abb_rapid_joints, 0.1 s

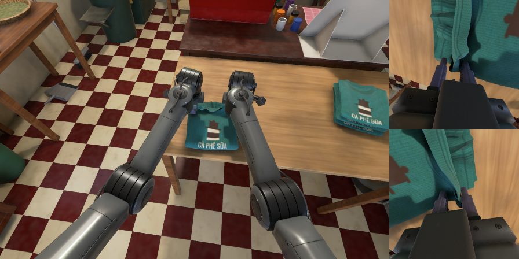R joints 57 -14 -11 39 22 -82 -95, 732 -76 817, 25 0 -97, 97 1 25, 30. L joints 52 -10 -13 48 4 -87 -77, 722 86 817, 25 0 -97, -97 -1 -25, 30. Torso joints 317. Base. Head 8 58. Camera 228 10 1436, 53 7 -85, 14 -99 0
T_ROB_R: MoveAbsJ [57.0,-14.3,-11.0,38.7,22.4,-82.5,-94.9], vmax, fine, tool0;
T_ROB_R: g_MoveTo 29.7;
T_ROB_L: MoveAbsJ [52.3,-10.1,-12.6,48.1,4.1,-87.0,-77.4], vmax, fine, tool0;
T_ROB_L: g_MoveTo 30.2;
Set_torso [316.6];
Set_base [0.0,0.0,0.0];
Set_head [8.0,57.9];

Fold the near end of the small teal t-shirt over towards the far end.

T_ROB_R: MoveAbsJ [58.5,-14.5,-10.0,36.4,21.4,-81.0,-94.3], vmax, fine, tool0;
T_ROB_R: g_MoveTo 36.7;
T_ROB_L: MoveAbsJ [53.3,-10.2,-12.5,46.5,4.0,-85.8,-77.3], vmax, fine, tool0;
T_ROB_L: g_MoveTo 37.2;
Set_base [-0.1,0.0,0.0];
Set_head [7.9,57.9];
